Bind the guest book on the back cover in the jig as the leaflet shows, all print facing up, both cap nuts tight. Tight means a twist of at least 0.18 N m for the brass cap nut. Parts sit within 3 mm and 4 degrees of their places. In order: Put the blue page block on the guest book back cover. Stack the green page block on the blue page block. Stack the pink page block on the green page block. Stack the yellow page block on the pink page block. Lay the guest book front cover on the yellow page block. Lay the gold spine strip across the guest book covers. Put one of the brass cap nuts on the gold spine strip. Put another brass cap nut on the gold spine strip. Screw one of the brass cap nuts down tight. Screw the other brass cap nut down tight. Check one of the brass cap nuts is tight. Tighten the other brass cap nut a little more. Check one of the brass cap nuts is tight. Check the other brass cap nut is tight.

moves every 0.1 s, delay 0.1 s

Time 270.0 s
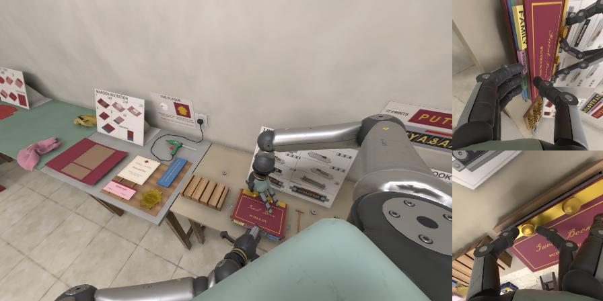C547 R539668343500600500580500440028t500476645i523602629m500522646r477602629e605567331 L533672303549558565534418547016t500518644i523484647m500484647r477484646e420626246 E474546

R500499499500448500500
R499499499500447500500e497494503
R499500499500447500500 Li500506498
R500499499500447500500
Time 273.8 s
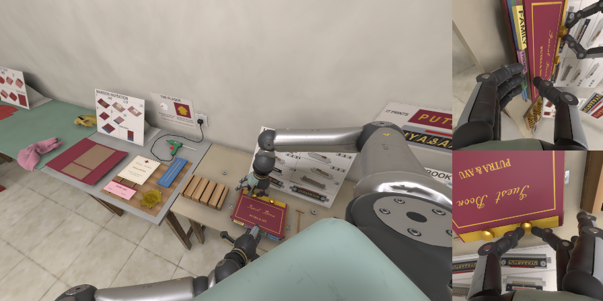C546 R539667343500600501418499557010t500486643i523585642m500513645r477585642e606571329 L534672303549558565534418547016t500518644i523484647m500484647r477484646e420626246 E474546

R500502498500549500500t500498501i500506497m500500501r500505497
R500502498500531500500i500507496m500501501r500506496
R500502498500511500500t500497501i500506496r500507496 Li500506498
Ri500505496r500506496
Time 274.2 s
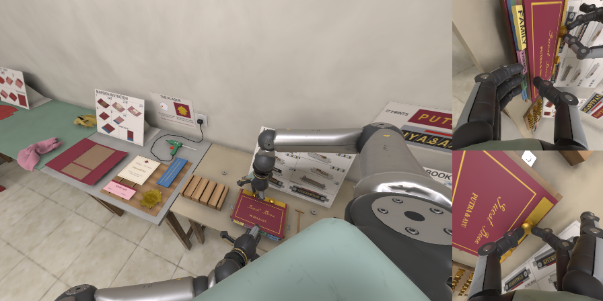C546 R539667343500600501469499595010t500485643i523590639m500514645r477589639e606573329 L533672303549558565534418547016t500518644i523483646m500484647r477484646e420626246 E474546

Ri500505496m500502501r500505496
R500499499i500504497r500504497 Li500506499
Ri500504497r500504497
Li500507499
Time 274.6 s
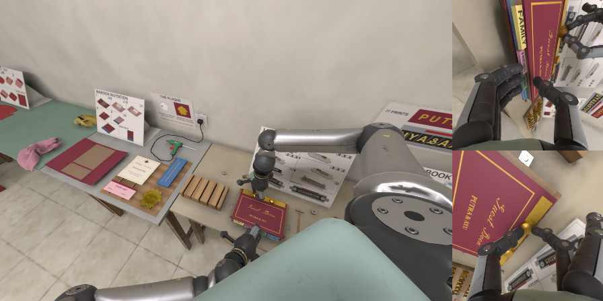C547 R539667343500600500471500596014t500484644i523597634m500515646r477598633e606572329 L534671303549558565534418546016t500518644i523483646m500484647r477484646e420626246 E474546

Rt500499501r500502498
Ri500501499r500502498 L500499500
R499500499500499500500i500501499
R499502498500495500500t500497500i500502498m500503500r500504496
R499502498500487500500t500494501i500503497m500506501r500504496
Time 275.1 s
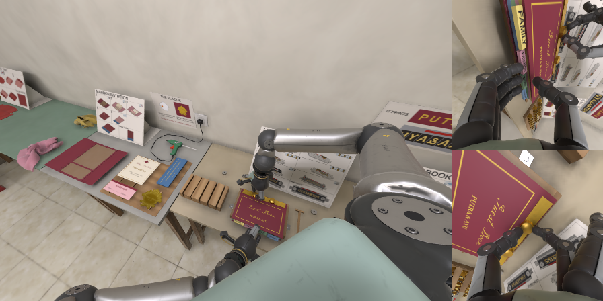C546 R539667343500600500469500595015t500483644i523599632m500515646r477598633e606573329 L533671303549558565534418547016t500518644i523484647m500484647r477484646e420626246 E474546

R500502498500469500500t500493501i500504497m500507501
R500501499500454499500t500493501r500506494
R500500499500448499500t500495500m500503500
R500499499500448500500t500497500
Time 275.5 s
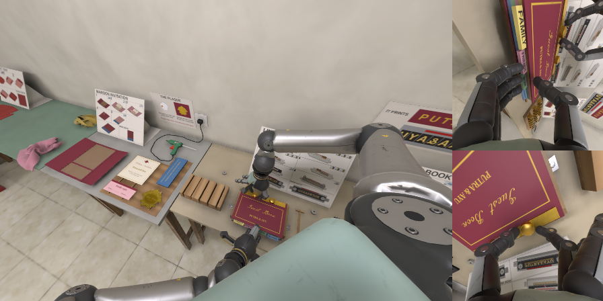C546 R538668343500600500426500568028t500477645i523603628m500522647r477598633e606573329 L533671303549558565534418547016t500518644i523484647m500484647r477484646e420626246 E474546

R500499499500447500500t500499500r500504496e499495502
R500499499500448500500 Li500507498
R499499499500448500500
R500499499500448500500
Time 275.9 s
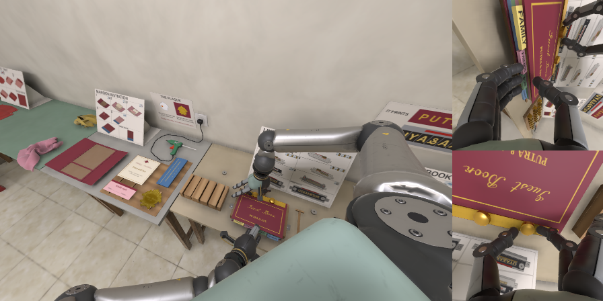C546 R539668343500600500400500494030t500475645i523603629m500523647r477599633e606571329 L534671303549558565534418547016t500518644i523484647m500484647r477484646e420626246 E474546

R500499499500447500500
R500499499500448499500r500504496
R499499499500448499500e498496503
R499499499500448500500
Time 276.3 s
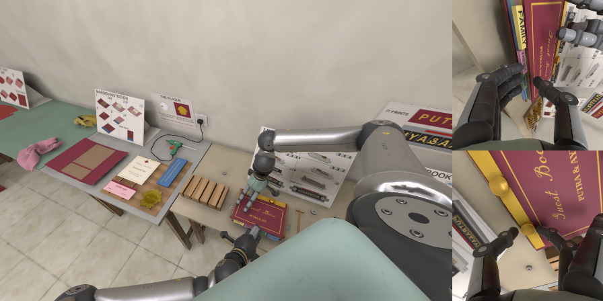C547 R539668343500600500443500418030t500475645i523603629m500523647r477598633e605570330 L533672303549558565534418547016t500518644i523484647m500484647r477484646e420626246 E474546

R500499499500448500500
R500500499499452500500r500504496
R499502499497466500500
R499503498495480500500
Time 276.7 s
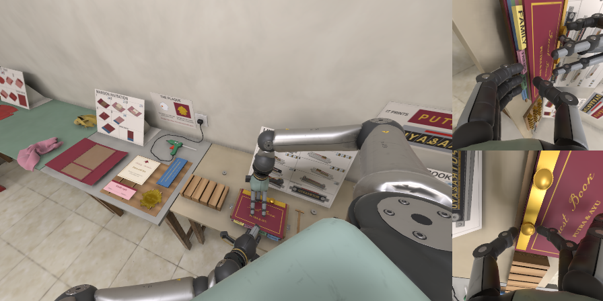C546 R539668343500600499502499400030t500475645i523603629m500523647r477598633e605570330 L533672303549558565534418547016t500518644i523484647m500484647r477484646e420626246 E474546

R500502499497491500500
R500500499r500504496
hold
hold
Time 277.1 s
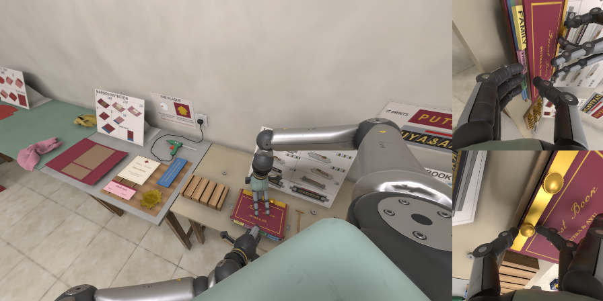C547 R539669342500600495514495401030t500475645i523603629m500523647r477598633e604570331 L534672303549558565534418547016t500518644i523484647m500484647r477484646e420626246 E474546

hold
Rr500504496
R501500499
hold
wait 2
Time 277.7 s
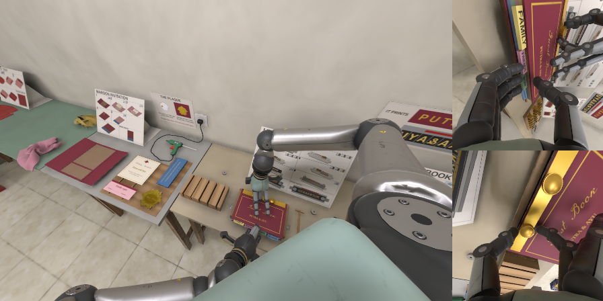C547 R539669342500600495514495401030t500475645i523603629m500523647r477597634e604570331 L533672303549558565534418547016t500518644i523484647m500484647r477484646e420626246 E474546

R499499500t500503500m500497500r500505495 Li500508497
R499499500499500499500t500505500m500495500
R500499500t500505500m500495500
Rt500505500m500495500
Rt500501500m500499500
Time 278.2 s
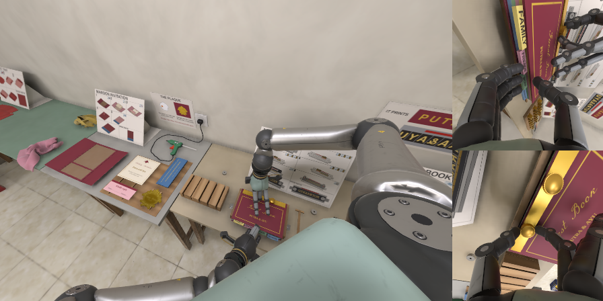C547 R539669343501600494514494401023t500479645i523603629m500520647r477598633e604570331 L534672303549558565534419547016t500518644i523484646m500484647r477484646e420626246 E474546

Rt500510497i500498502m500484494r500503497
R500499499500501500500t500520492i500495504m500470485r500501499 Li500507498
Rt500527487i500492507m500460477r500497502
Rm500462478r500496503
R499499499501501500500t500526487i500494505m500461477r500496503
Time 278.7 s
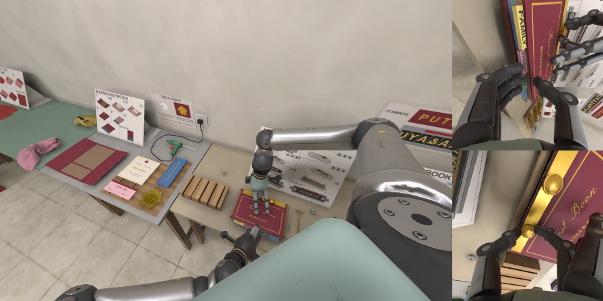C547 R539669343501600494513494401019t500481645i523598634m500517646r477594637e604570331 L534672303549558565534419547016t500518644i523484646m500484647r477484646e420626246 E474546

R499499499501505500500i500493505r500498501
R499498499500508500500r500499500
R499498499500510500500
R498499499500511500500i500496502r500502499
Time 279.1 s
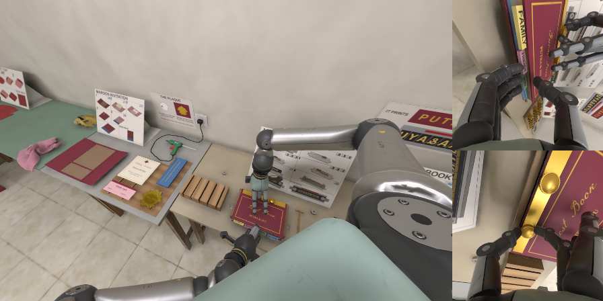C547 R539669343501600494505494400018t500482644i523590639m500517646r477586642e604571331 L533672303549558565534419547016t500518644i523484647m500484647r477484646e420626246 E474546

R498498499500512500500i500496502
R497498499500514501500i500495503e501497500
R497499499501515501500i500495503
R497498499501514500500
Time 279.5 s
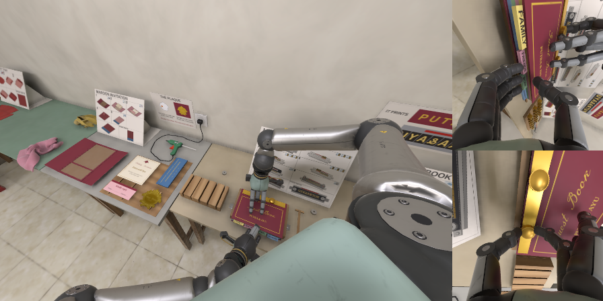C547 R539670343500600495483495402018t500482644i523585642m500517646r477588640e605570330 L533672303549558565534419547016t500518644i523484647m500484647r477484646e420626246 E474546

R497498499500515500500
R497499500500514501500
R497498500500513501500
R497498500501513500500
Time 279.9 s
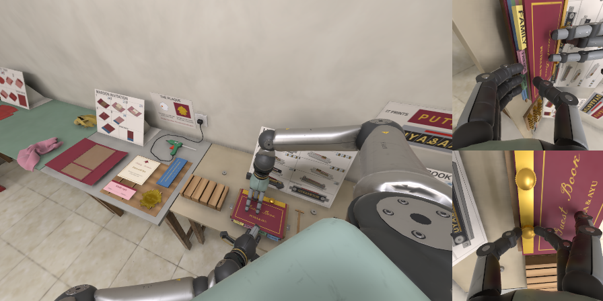C546 R539670343499600494463494407018t500482644i523582644m500517646r477589640e605570330 L533672303549558565534419547016t500518644i523484647m500484647r477484646e420626246 E474546

R497498500501512500500
R497498500500510501500
R497498500500508501500
R497498501501506500500
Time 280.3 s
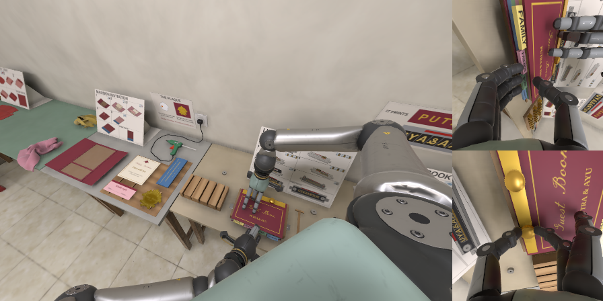C546 R539670342498600495451494413018t500482644i523582644m500517646r477589640e606571329 L533672303549558565534419547016t500518644i523484647m500484647r477484646e420626246 E474546

hold
hold
R499499499500500500500
hold
hold
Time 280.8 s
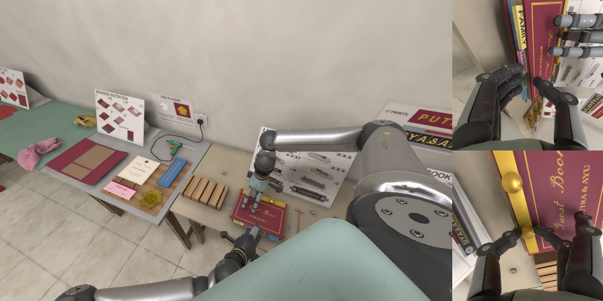C546 R539670342498600495448495415017t500482644i523582644m500517646r477589640e606571329 L533672303549558565534418547016t500518644i523484647m500484647r477484646e420626246 E474546

Li500508498
R500499499500500500500
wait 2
R499499499
Rt500523489i500499500m500463479
R498499500t500512496m500481492
R496498501501500501500t500499500i500501500m500499500
R496498501501499501500i500501500m500501500
R497499501501497500500
R497499501500492500500t500500499
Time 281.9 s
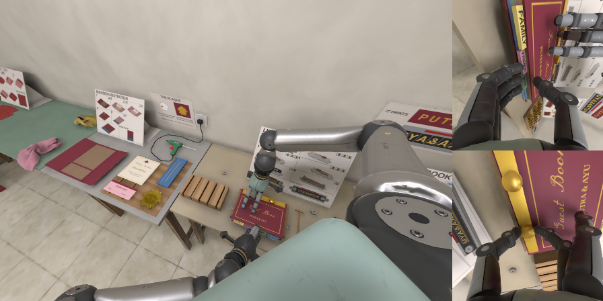C546 R539669342498600495449495414022t500480645i523583643m500519647r477589640e606571329 L533672303549558565534419547016t500518644i523484647m500484647r477484646e420626246 E474546

R498499500500486500500t500499499m500500499
R499499499500487500500t500497499m500501499
Rm500501499
Rt500498500 Li500507497
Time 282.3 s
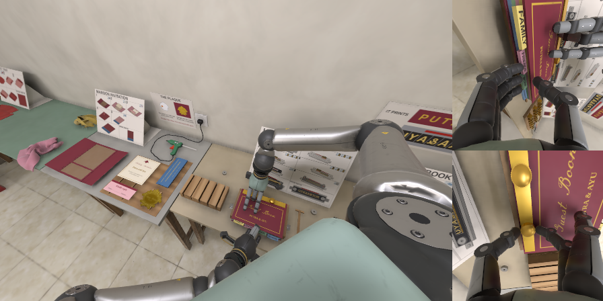C547 R539669343499600495463495407025t500478644i523582644m500521646r477589640e605571330 L534672303549558565534419547016t500518644i523484647m500484647r477484646e420626246 E474546

Rt500500501
Rt500498501i500509494m500501500r500506496
R500499499500499500500t500501501i500520485m500497501r500514489
R500499498501499501500t500503501i500519486 Li500507498
Rt500504500m500496500
